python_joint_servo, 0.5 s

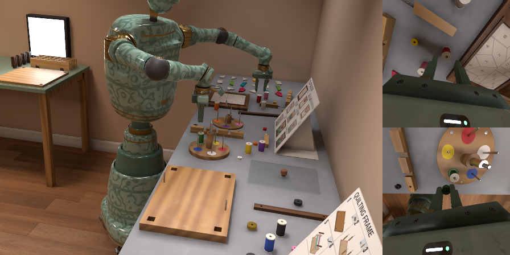R joints 96 23 -103 111 112 -93 79, 401 -60 127, 0 0 -100, 60 -80 0, 18. L joints 82 84 -98 58 125 -83 -55, 349 700 88, -1 0 -100, -78 -63 1, 40. Torso joints 333. Base. Camera 1284 -1523 778, -50 78 -38, 83 56 6
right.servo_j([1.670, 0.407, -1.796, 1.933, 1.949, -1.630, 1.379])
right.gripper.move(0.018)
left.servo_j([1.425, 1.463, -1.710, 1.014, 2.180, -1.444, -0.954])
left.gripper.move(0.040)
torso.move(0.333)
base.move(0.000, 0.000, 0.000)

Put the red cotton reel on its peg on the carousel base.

right.servo_j([1.669, 0.455, -1.789, 1.890, 1.962, -1.639, 1.294])
right.gripper.move(0.014)
left.servo_j([1.426, 1.464, -1.710, 1.016, 2.178, -1.444, -0.952])
